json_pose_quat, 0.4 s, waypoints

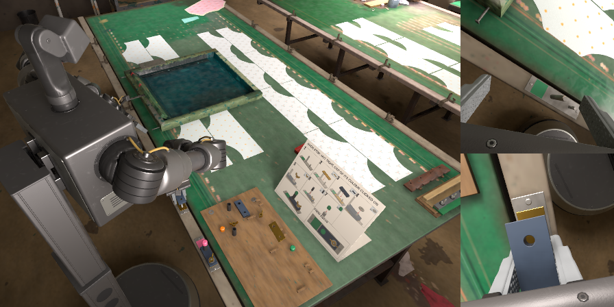R 337 22 809, -2 -6 -100, -95 30 0, 34. L 429 427 939, 50 -18 -85, 0 -98 20, 110. Base. Camera -140 -758 1960, 51 50 -70, 69 -72 -1
{"right": {"position": [0.337, 0.022, 0.809], "rotation": [0.025, 0.591, -0.806, 0.020], "gripper": 0.034}, "left": {"position": [0.429, 0.427, 0.939], "rotation": [0.099, 0.961, 0.028, 0.258], "gripper": 0.110}, "base": [0.000, 0.000, 0.000]}

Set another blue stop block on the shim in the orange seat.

{"right": {"position": [0.336, 0.016, 0.815], "rotation": [0.098, 0.587, -0.800, 0.073], "gripper": 0.024}}
